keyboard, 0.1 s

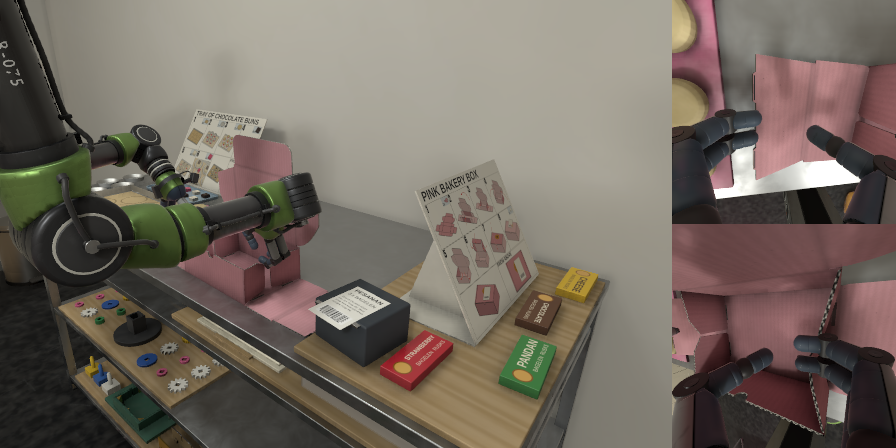R -154 390 846, -17 88 44, 75 41 -53, 20, tips 0 -19 130, 12 18 131, -12 18 131. L -379 416 1044, 22 98 4, 72 -13 -68, 45, tips 0 31 129, 12 -30 131, -12 -33 131. Base. Camera 463, 1 35 94, 100 -2 0

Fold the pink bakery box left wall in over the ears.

R> z9 L> x15 middle 0 1 0
